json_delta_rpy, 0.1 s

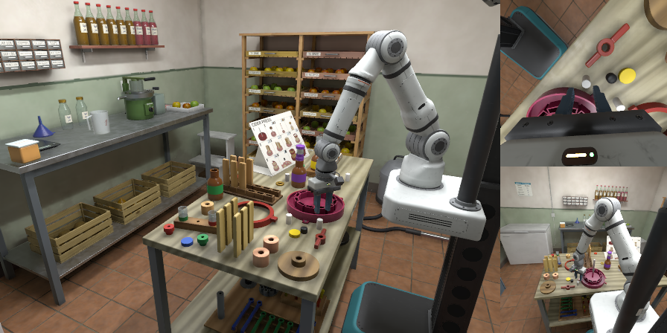R 366 263 85, -1 0 -100, 64 77 -1, 36. Base. Camera 135 1318 647, 42 -84 -35, -90 -45 0

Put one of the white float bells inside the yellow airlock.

{"arm": {"position": {"x": 0.3, "y": 0.7, "z": -1.4}}}
